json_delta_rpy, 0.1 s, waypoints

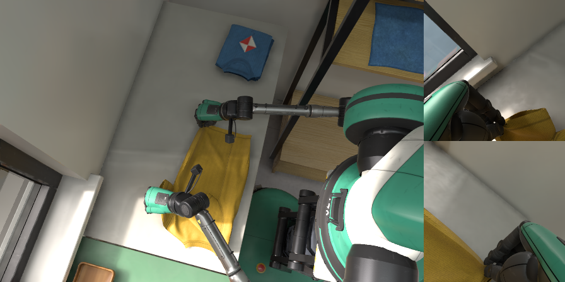R 459 -279 47, 15 0 -99, 99 -2 15, 0, tips 15 40 125, 21 52 126, 3 48 125, -13 47 121, -27 50 110. L 530 22 92, 15 0 -99, -99 1 -15, 0, tips 14 -42 124, 22 -51 126, 4 -50 125, -12 -47 122, -28 -49 109. Base. Camera 319 168 1199, 8 -32 -94, -97 -24 0

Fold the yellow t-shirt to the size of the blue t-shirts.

{"right": {"position": {"x": -7.4, "y": 0.4, "z": 6.2}, "rotation": {"roll": 0.0, "pitch": -4.2, "yaw": 0.0}, "thumb": {"thumb_x": 6.6, "thumb_y": 46.6, "thumb_z": -29.8}, "index": {"index_x": -2.8, "index_y": -27.4, "index_z": -14.5}, "middle": {"middle_x": 2.2, "middle_y": -10.8, "middle_z": -6.8}, "ring": {"ring_x": 0.0, "ring_y": 0.4, "ring_z": 0.0}, "little": {"little_x": 0.1, "little_y": 0.0, "little_z": 0.0}}, "left": {"position": {"x": -29.8, "y": -0.1, "z": 16.0}, "rotation": {"roll": -0.1, "pitch": -1.6, "yaw": 0.0}, "thumb": {"thumb_x": 8.3, "thumb_y": -44.6, "thumb_z": -28.8}, "index": {"index_x": -3.6, "index_y": 28.0, "index_z": -15.0}, "middle": {"middle_x": 1.2, "middle_y": 13.1, "middle_z": -7.4}, "ring": {"ring_x": 0.1, "ring_y": 0.2, "ring_z": 0.3}, "little": {"little_x": 0.3, "little_y": -0.1, "little_z": 0.0}}, "base": {"forward": 0.2, "left": 0.1, "turn_left": 0.0}}
